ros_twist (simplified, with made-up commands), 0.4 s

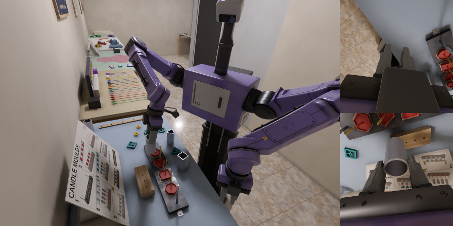R 440 -94 235, 15 -10 -98, 51 86 -1, 45. L 439 280 187, 0 0 -100, 39 -92 0, 22. Base. Camera 826 343 718, -65 -55 -52, -66 75 3

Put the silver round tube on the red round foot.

right_twist: {linear: {x: -0.003, y: 0.175, z: 0.025}, angular: {x: 0.01, y: -0.01, z: 0.03}}
right_gripper: {position: 0.039}
left_twist: {linear: {x: 0.000, y: 0.000, z: 0.000}, angular: {x: 0.00, y: 0.00, z: 0.00}}
left_gripper: {position: 0.022}
cmd_vel: {linear: {x: 0.000, y: 0.000}, angular: {z: 0.000}}
